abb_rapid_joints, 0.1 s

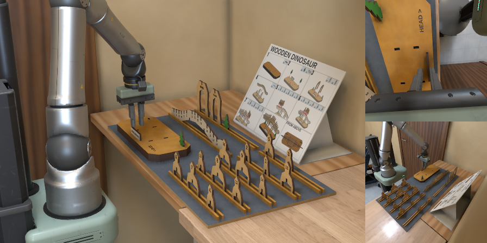R joints -64 12 -22 121 6 48 129, 329 280 84, 0 0 -100, -100 0 0, 16. Torso joints 514. Base. Camera -283 -1441 750, 38 86 -34, 91 -42 -3
MoveAbsJ [-64.3,11.7,-22.3,121.0,5.8,48.2,128.7], vmax, fine, tool0;
g_MoveTo 16.0;
Set_torso [513.5];
Set_base [0.0,0.0,0.0];

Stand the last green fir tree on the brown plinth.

MoveAbsJ [-64.4,13.1,-26.5,116.3,7.3,52.0,124.2], vmax, fine, tool0;
g_MoveTo 32.0;
Set_base [0.0,-0.1,0.0];
